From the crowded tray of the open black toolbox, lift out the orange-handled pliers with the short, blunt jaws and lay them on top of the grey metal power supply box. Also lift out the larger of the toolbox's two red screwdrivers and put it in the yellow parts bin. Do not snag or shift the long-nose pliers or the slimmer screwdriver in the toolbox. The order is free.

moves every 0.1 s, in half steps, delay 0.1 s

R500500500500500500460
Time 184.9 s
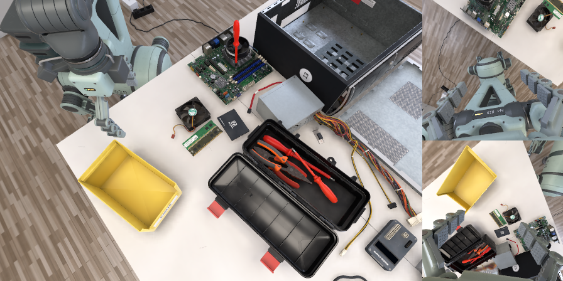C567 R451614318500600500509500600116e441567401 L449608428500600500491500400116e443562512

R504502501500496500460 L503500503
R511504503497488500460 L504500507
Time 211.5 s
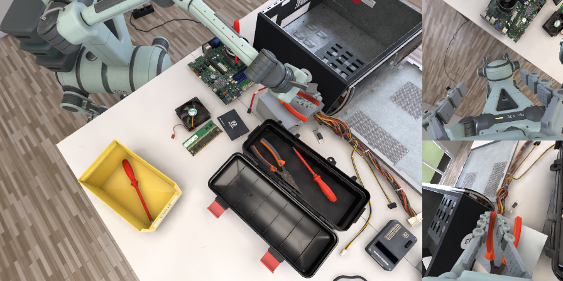C567 R570657346571571502446555437013e466604403 L462608448500600500491500400116e446568529

R506510508471500516500
R504510507472500515500
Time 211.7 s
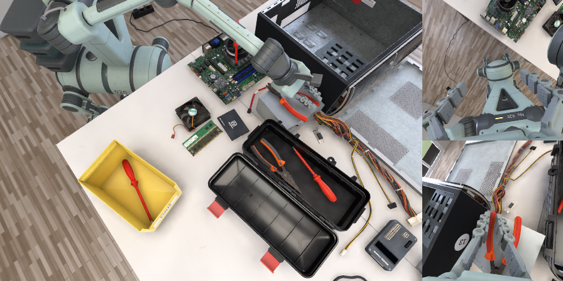C567 R570658347566575493443544431013e466607407 L462608448500600500491500400116e446568529

R503510506475500515500
R501510504475500515500
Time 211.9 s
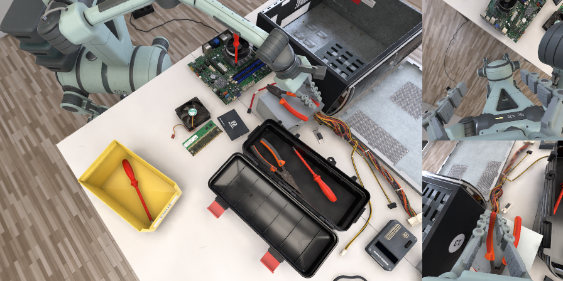C567 R571659347561578485440532427013e467610409 L462608448500600500491500400116e446568529

R503508503476500513500
R504508504480500509500
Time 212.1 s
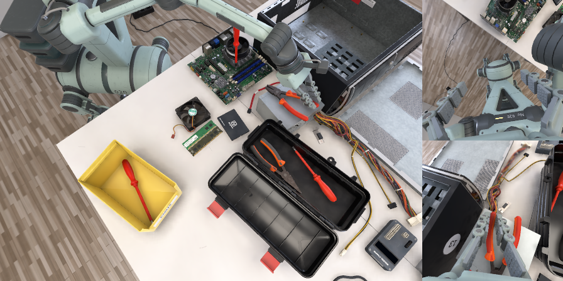C567 R571661348556579477438522424013e467613411 L462608448500600500491500400116e446568529

R503504503487500507510
R499502501493500504500
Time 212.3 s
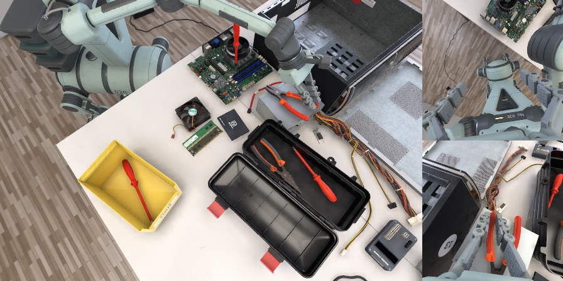C567 R572661348553580471438514423013e467616412 L462608448500600500491500400116e446568529

hold
R500500500
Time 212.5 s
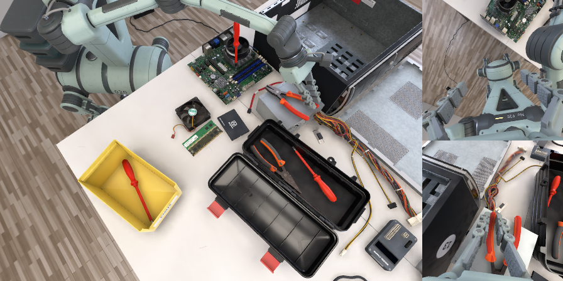C567 R572662349552580469437510423013e468616412 L462608448500600500491500400116e446568529

hold
hold
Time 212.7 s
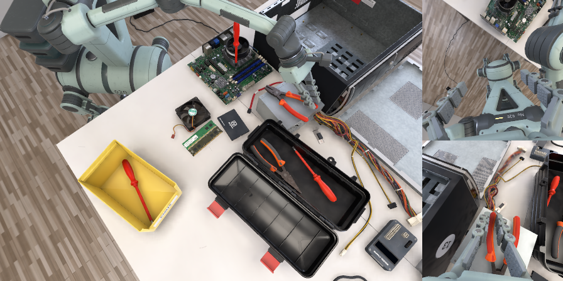C567 R572662349552580469438510423018e467616412 L462608448500600500491500400116e446568529

hold
hold
R496486501
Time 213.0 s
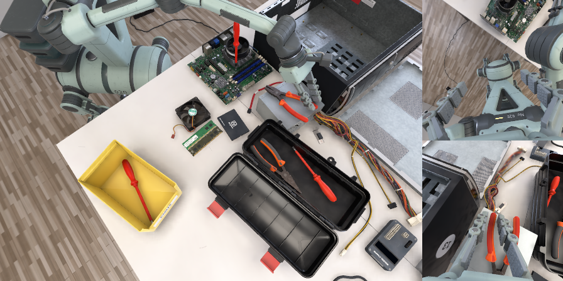C567 R572662349552580469438510423023e468617412 L462608448500600500491500400116e446568529

R492470503500500500537
R487452504
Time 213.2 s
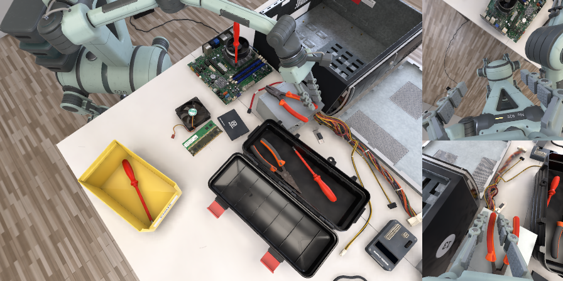C567 R571661349552580469438510423023e467616413 L462608448500600500491500400116e446568529

R482444505
R477432500
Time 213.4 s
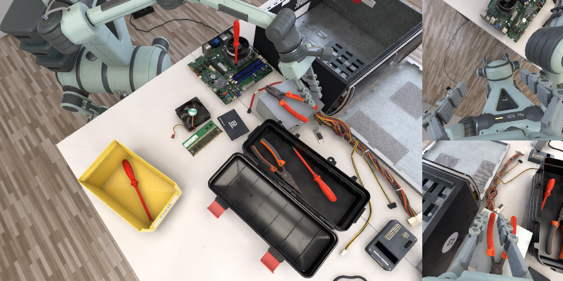C567 R570656349552580469438510423023e467613414 L462608448500600500491500400116e446568529

R473424499
R472426498
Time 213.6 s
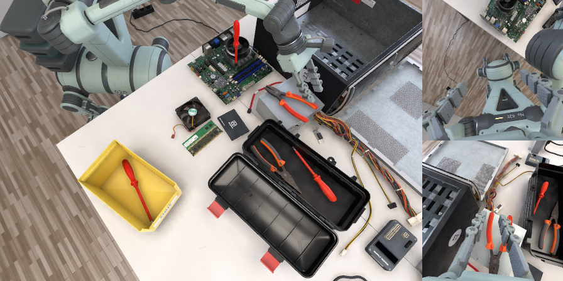C567 R568649349552580469438510422036e465610415 L462608448500600500491500400116e446568529

R476438499
R484456499
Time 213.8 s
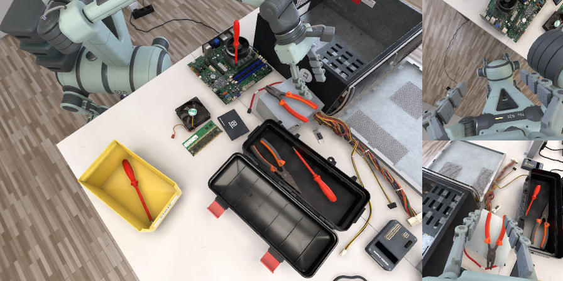C567 R564640349552579469438510422060e464606416 L462608448500600500491500400116e446568529

R490472499
R494486497
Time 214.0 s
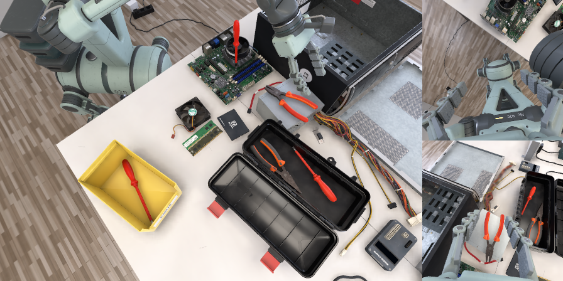C567 R562635349552580469438510422060e463603417 L462608448500600500491500400116e446568529

hold
R500502500
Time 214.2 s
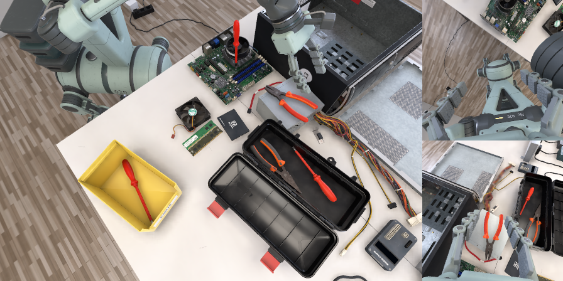C567 R562633349552580469438510422060e462602417 L462608448500600500491500400116e446568529

hold
hold
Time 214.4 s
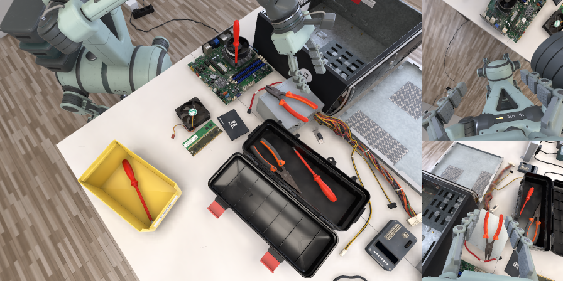C567 R562633349552580469438510423060e463602417 L462608448500600500491500400116e446568529

hold
hold
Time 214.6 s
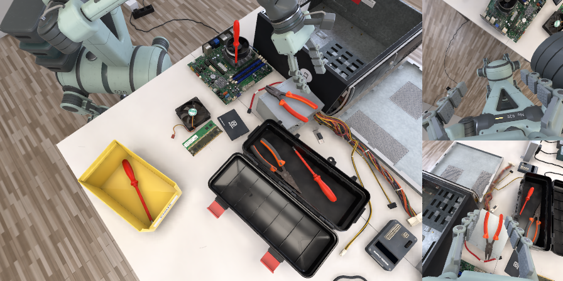C567 R562633349552580469438510423060e463602417 L462608448500600500491500400116e446568529

hold
hold
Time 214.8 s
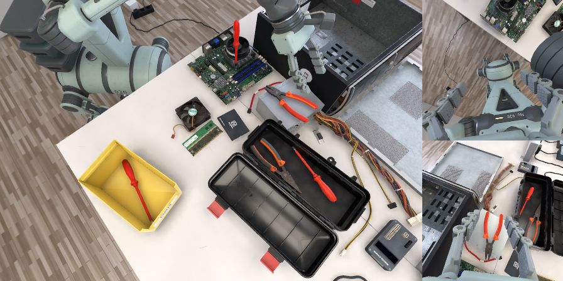C567 R562633349552580469438510423060e463602417 L462608448500600500491500400116e446568529

hold
hold
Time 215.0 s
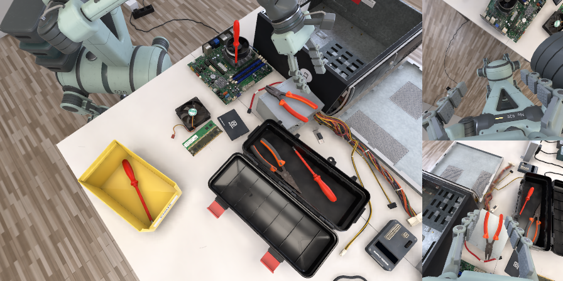C567 R562633349552580469438510423060e463602417 L462608448500600500491500400116e446568529

done
